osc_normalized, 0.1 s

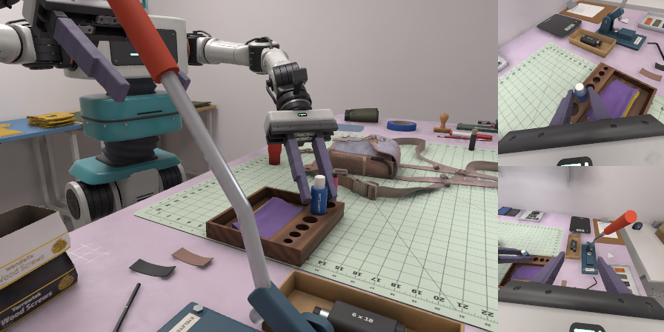R 681 -316 259, 80 12 -58, 15 -99 0, 80. L 744 -43 61, 59 -38 -71, -54 -84 0, 36. Base. Camera 1060 -542 291, -66 69 -30, 72 70 0

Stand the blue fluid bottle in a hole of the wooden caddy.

[-0.002, 0.149, -0.066, -0.003, 0.014, 0.093, 0.19, -0.060, 0.037, 0.067, 0.000, 0.000, 0.000, 0.36, 0.000, 0.000, 0.000]
